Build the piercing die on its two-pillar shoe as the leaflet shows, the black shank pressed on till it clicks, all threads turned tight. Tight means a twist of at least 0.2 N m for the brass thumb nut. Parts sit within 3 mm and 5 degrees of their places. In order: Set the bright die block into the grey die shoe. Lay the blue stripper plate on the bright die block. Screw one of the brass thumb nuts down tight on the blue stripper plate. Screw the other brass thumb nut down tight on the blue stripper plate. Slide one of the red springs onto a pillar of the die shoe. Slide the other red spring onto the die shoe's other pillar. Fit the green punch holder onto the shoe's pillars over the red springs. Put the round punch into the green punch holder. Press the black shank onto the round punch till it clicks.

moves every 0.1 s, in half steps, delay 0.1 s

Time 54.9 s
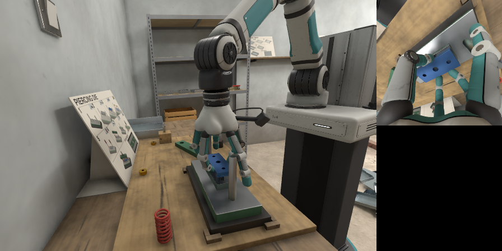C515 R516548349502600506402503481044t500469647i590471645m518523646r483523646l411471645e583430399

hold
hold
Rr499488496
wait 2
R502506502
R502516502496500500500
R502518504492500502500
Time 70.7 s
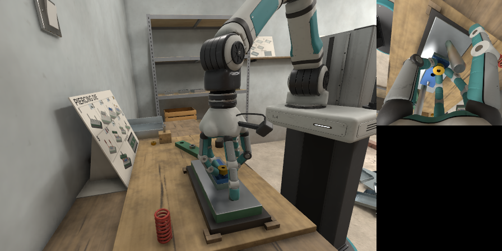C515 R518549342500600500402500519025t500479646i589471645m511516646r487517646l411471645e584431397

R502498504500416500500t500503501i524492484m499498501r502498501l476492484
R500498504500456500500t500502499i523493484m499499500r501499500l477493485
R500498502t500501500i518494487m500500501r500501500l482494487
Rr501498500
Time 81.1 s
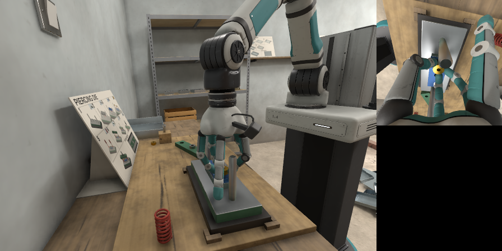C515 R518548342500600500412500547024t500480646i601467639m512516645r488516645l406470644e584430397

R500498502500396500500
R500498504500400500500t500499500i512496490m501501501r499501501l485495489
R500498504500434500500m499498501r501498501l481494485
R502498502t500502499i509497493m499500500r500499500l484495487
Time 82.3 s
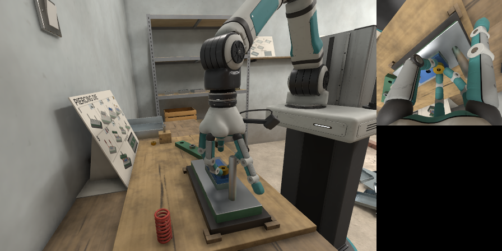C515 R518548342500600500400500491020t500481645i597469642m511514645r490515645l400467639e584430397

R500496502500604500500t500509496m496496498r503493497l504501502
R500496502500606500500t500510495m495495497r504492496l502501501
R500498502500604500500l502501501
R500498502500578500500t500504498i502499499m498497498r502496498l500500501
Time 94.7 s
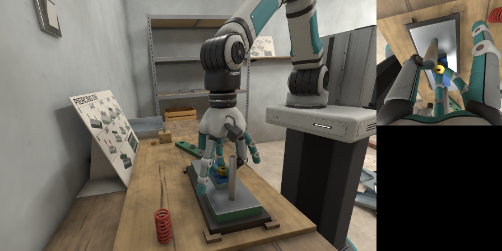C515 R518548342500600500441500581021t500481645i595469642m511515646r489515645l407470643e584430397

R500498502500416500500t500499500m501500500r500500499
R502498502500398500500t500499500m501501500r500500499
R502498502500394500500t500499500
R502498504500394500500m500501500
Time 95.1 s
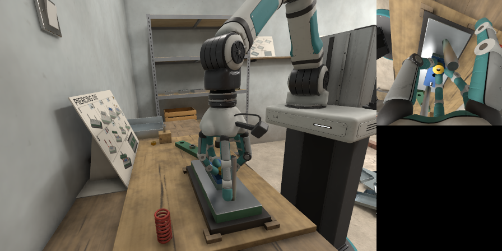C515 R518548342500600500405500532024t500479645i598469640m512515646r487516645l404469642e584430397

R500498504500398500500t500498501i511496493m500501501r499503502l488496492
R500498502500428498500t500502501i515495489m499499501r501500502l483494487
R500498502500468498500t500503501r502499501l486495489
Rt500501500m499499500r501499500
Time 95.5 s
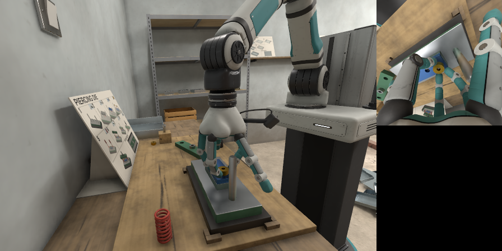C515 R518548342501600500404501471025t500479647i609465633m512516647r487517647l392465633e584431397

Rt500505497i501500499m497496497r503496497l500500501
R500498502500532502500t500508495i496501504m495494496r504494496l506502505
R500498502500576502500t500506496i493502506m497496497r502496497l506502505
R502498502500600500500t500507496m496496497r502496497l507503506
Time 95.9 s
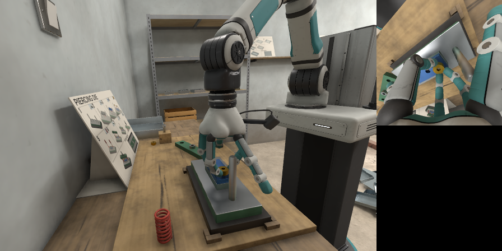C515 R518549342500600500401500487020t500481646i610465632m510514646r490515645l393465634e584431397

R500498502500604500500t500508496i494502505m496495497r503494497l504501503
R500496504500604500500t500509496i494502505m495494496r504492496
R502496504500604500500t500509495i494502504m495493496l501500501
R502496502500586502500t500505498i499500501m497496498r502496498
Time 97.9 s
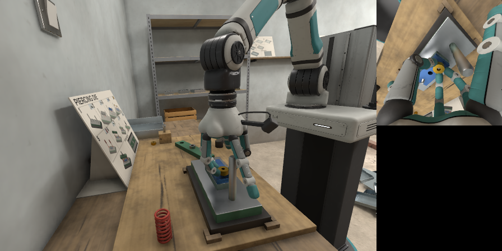C515 R518548342500600500401500514023t500479646i611464631m511515646r489515646l391464633e584431397

R502498502500604500500t500510494i496501504m495494495r505492494l502501502
R502498502500602500500t500510494i494502505m495493495r505491494l503501503
R502498502500570500500t500507496i498501502m497496497r503493496l501501501
Rt500500499i502499498m500501500r499498499l498499498
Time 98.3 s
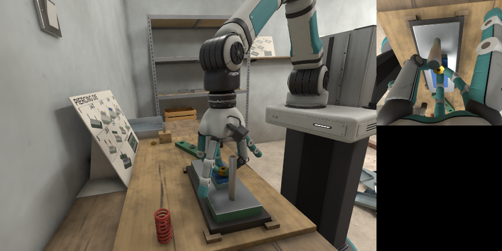C515 R518549342501600500438500578020t500482645i607465634m510513644r491516645l393465635e584431397

R502496502498470502500t500496502i505498495m503505502r496502501l495498495
R500496502498422500500t500495502m503505502r495502501l494498495
R500498502500398500500t500495502i503499497m503504502r496502501
R500500502500394500500t500498501
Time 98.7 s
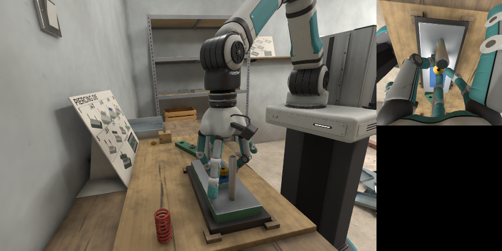C515 R518548342500600500416500554028t500478646i611464630m513518646r487518646l389464630e584430397

R502498502500396500500
R502498504500396500500r501500500
R500498504500420500500t500504500m498497500r502497500
R500498502500460500500t500506500m497495500r503496500
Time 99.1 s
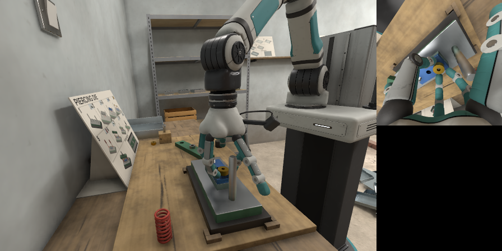C515 R518549342500600500402500480031t500477647i612463629m514519647r486519647l387463629e584430397

Rt500502499m499499499r501499499
Rt500504497i499501501m498497498r502497498l501501501
Rt500508496i496501504m497495497r504495497l505502504
Rt500507497i494502505m497496498r503496498l506502505
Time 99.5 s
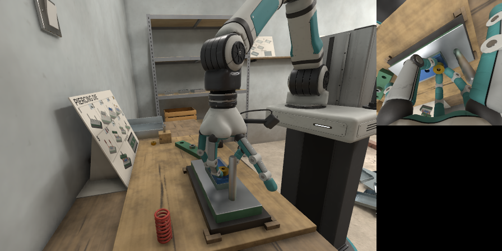C515 R518549342500600501405500470023t500480646i612464629m511516646r489516645l388464630e584431397

Ri494502505r502498499l506502505
R500496502498524500500t500508496i494502505m497496498r502497498l506502505
R500496502500566500500i494502505m497495497r503496497l506502505
R500496502500596500500t500510495i494502504m496494497r503495497l506502504
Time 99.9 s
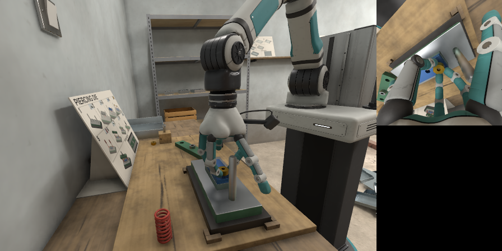C515 R518549342500600500401500484021t500481646i605466636m511515646r490515645l396466636e584431397

R500496502500604500500t500511494i494502504m495494496r504494497l506502504
R500496502500604500500t500512493i494502504m495493495r504493496l507502504
R500496502500604500500i493502504m495492495r505493496l507502504
R500496502500592502500t500508496i497501502m497495497r503495497l503501502
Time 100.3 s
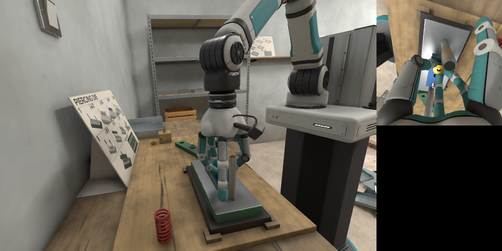C515 R518549342501600500418500558020t500482646i598468641m510515645r489515645l403469641e584431397

R500496502500554502500t500501500i502499499m499499500r501499500l497499499
R500496502498504500500t500499500i505499497m501500500r500501500l495499497
R500496502498448500500t500499500m501500500l497499498
R502498502500410500500m501501499r500501499
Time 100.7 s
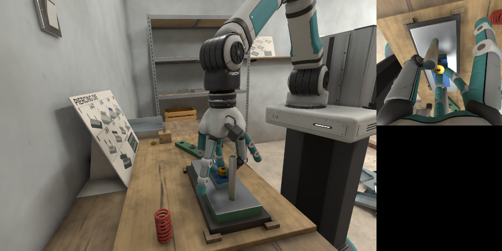C515 R518549342500600500435501576023t500480646i599468640m511515646r488516646l402468641e584431397

R502498502500396500500t500499500m501502500
R502498502500396500500r500501499
R500498504500396500500t500499500r500501500
R502500504500400500500i513495490m501501501r499502502l486495489
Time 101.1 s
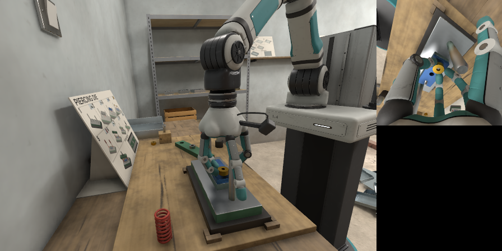C515 R518548342500600500400500509025t500479646i600468639m512517645r488517645l401468640e584430397

R502500502500436500500m499498501r501499502
R502498502500476500500r501498501
Rt500502500i503499497m500499500r500499500
R500498504500504500500t500507498i499500500m498497498r502496498l500501500
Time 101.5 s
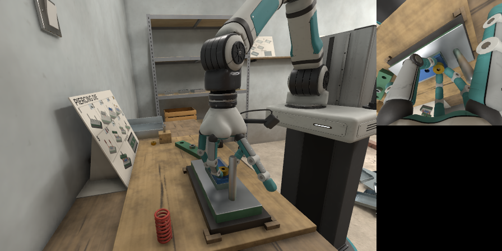C515 R518549342500600500405500470024t500479646i612463630m511516646r488517647l388463630e584430397

R500498502500540500500t500502500i501500499m499499500r501498500l499500499
R500498502500582500500t500502499i501500499m499498500r502497499
R500498502500602500500t500507496i497501503m496495497r504494496l503501503
R500498502500604500500t500512493i494502505m494492494r506491494l506502505
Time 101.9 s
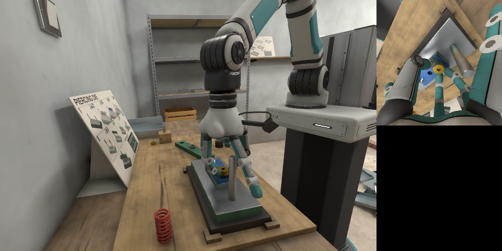C515 R518549342500600500401500510022t500480646i612464629m511514646r489515647l388464630e584431397

R500496502500604500500i494502505m493492495
R502496502500604502500i495502504l505502504
R502496502500578502500t500505498i499500501m497497498r503496498l500500501
R502496502498536500500t500499500i503499497m501500500r501500500l497499497
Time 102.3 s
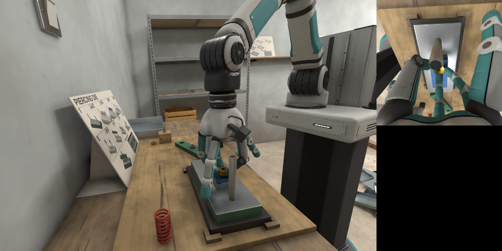C515 R518549342500600501435500576020t500482645i606466635m511514646r489515646l394466635e584431397

R500496502498480500500r499500500
R500496502500430500500t500499500i503499498m500500499r499500500
R502498502500402500500t500499500m500501499r500501499l496499497
R502498502500396500500t500498500m501502500r500501499l496499497
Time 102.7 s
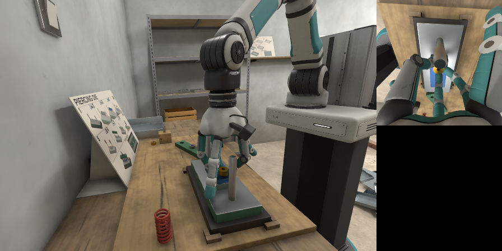C515 R518548342500600500418500557023t500480646i610464632m511514646r487516647l395466636e584430397

R500498502500396500500r500501499
R500498502500396500500m501501500l498499498
R502500504500412498500t500502501i503499497m499500501r501499501l496498496
R502498504500452498500t500503501m498498501r502498501
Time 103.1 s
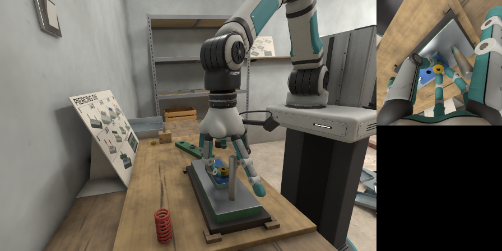C515 R518549342500600500401500483026t500478646i610464632m512516646r488517646l391465633e584430397

R500498502500486500500t500500501m500501500r500501500
Rt500505497i501500499m498497498r502497498l501500500
R500498502498516500500t500510494i498501502m495494496r504494496l504501504
R500498502498556500500t500509495i495502504l506502505
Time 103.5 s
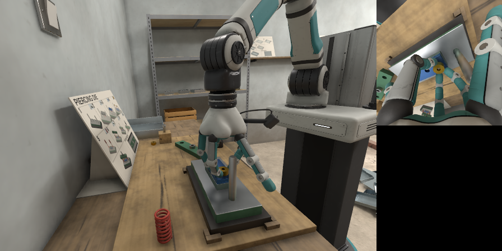C515 R518549342500600500404501472022t500480646i610464632m511515645r489516646l389464631e584431397

R500496502500592500500i493502505l506502505
R500496502502604500500t500509496i494502505m496495497r503494497l506502505
R500496502500604500500t500510495i494502504m496494496r504492496l506502505
R502496502500604502500t500511494i494502504m495493496r505491495l506502504
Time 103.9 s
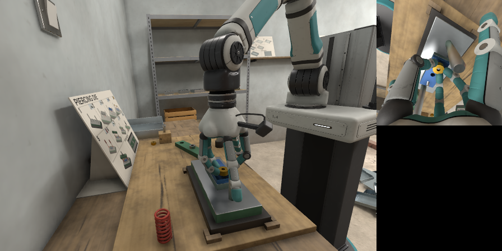C515 R518549342501600500407501537020t500481646i603467637m510514645r490516645l396466636e584431397

R502496502500598502500t500508496i497501502m496495497r504493497l504501503
R502496502500562500500t500503499i502499499m499498499r501498499l499500499
R502496502500514500500t500499500i504499497m501500500r499500500l496499497
R502498502500460500500t500499500i503499498l496499497
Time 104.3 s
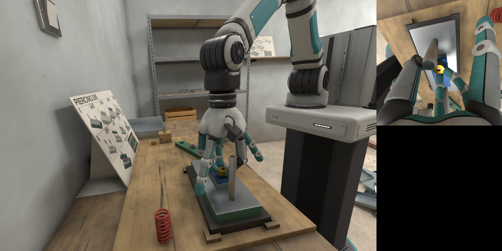C515 R518549342500600500441500581021t500481646i601467639m511514645r490517646l399467639e584430397

R500498502498416500500t500499500m500501500r499500500
R500498502498398500500t500499499m500501499r500501499
R502498504500396500500t500499499m501501499r500501499
R502498504500396500500t500499500m501501500
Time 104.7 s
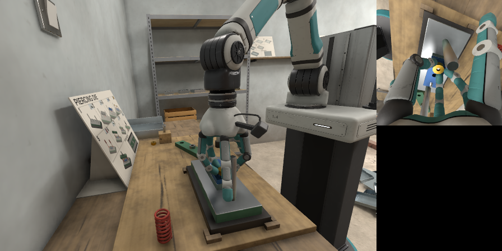C515 R518548342500600500405500533024t500480646i603467637m511515645r488517646l396466637e584430397

R500498502500396500500t500498501i506498494m502502501r498501501l492497493
R500498502500426500500t500502501i509497492m499499501r500498501l491497492
R502498502500468500500t500503500i509497492m499498501r501498501
Rr502497501l497499497
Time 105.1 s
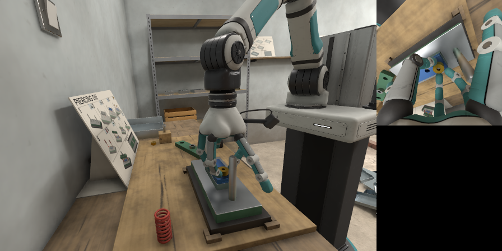C515 R518548342500600500404500471025t500479646i609465632m512516646r488517646l389464631e584430397

Rt500503498i501500499m499499499r501498499l500500501
Rt500507496i495502505m497496496r503495496l504501504
Rt500511494i494502505m495493495r505493494l506502505
Ri494502505l507502506
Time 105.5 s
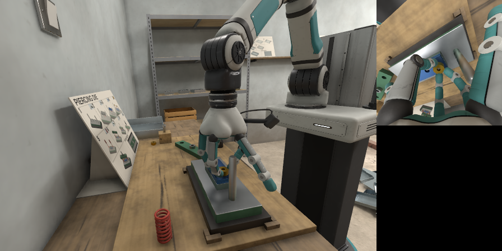C515 R518549342500600500404500470021t500481645i610465632m511514645r489515645l389464631e584430397

Rt500510495i494502505l507502506
R500496502500502500500i494502505l504502503
R500496502500532500500i494502504l503501502
R500496502500574500500i494501504
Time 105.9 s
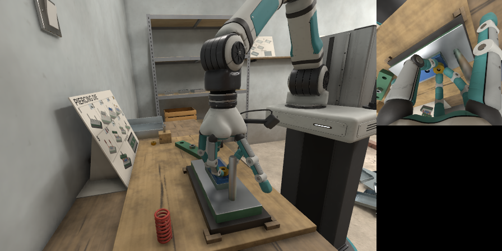C515 R518549342500600500403500474020t500482645i603467638m511514645r490515645l399467639e584431397

R500496502500598500500i496501503l504501502
R500496502500604500500i495502503l504501503
R500496502500604502500i498501501m495494496l504502503
R500496502500604502500
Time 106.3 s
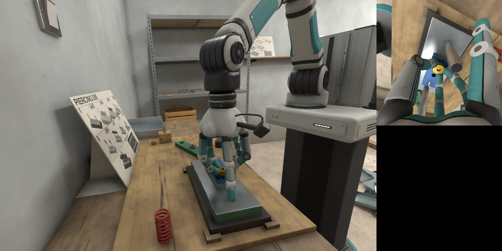C515 R518549342501600500410500544020t500482645i596469642m510514645r489515645l402468641e584431397

R500496502500586500500t500505497m497497498r503496498l501500500
R500496502500544500500t500501500m500499500r500499500l498499499
R500496502500492500500t500499500m501500500r500500499
R502496502498440500500t500499500m501500500r500500499
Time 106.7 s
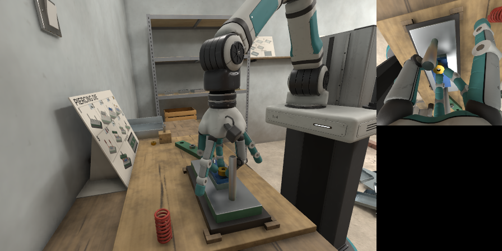C515 R518549342500600500440500580022t500481646i597469641m511515645r488516646l403468642e584431397

R502498504498406500500m501501499r500501499
R500498504500396500500t500499500
R500500502500396500500
R502500502500396500500t500501499r501500500
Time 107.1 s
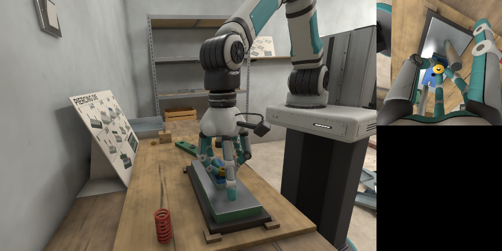C515 R518548342500600500403500525025t500479646i597469641m512516644r488517645l402468641e584430397

R502498504500406500500t500498501i516495488m501502502r499501502l485495488
R500496504500444500500t500498501m500500502r500499502
R500498502500480500500i512496490m499499502r501498501
Rt500501500m500501500r500499500
